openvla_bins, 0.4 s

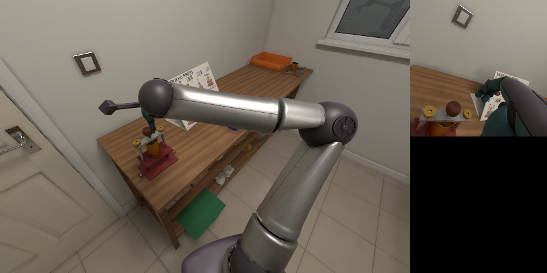R -185 -57 548, -18 53 82, -33 -82 46, 71, tips 15 4 124, 24 90 125, 6 89 125, -10 40 64, -21 39 59. Base. Camera 649, 0 -73 -68

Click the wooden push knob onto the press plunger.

129 128 128 128 128 128 187 128 128 128 128 128 128 128 128 128 128 128 129 128 128 129 128 128 128
